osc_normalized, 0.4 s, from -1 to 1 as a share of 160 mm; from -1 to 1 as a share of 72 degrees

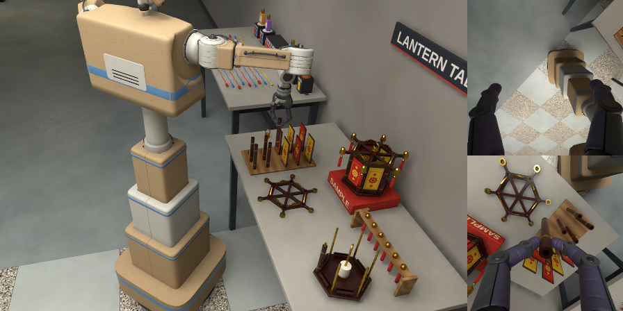R 312 -437 333, 0 1 -100, 15 99 1, 12, tips 0 -14 145, 0 15 146. L 352 279 572, 0 0 -100, 0 -100 0, 126, tips 0 75 146, 0 -74 147. Base. Camera -992 -959 1231, 68 39 -62, 51 -86 2

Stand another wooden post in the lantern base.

[-0.252, -0.512, 0.032, 0.002, -0.001, 0.004, 1.00, 0.000, 0.000, 0.000, 0.000, 0.000, 0.000, -0.001, -0.003, 0.001, 0.002, -0.001, 0.000, -1.00, 0.000, 0.000, 0.000, 0.000, 0.000, 0.000, 0.000, 0.000, 0.000]
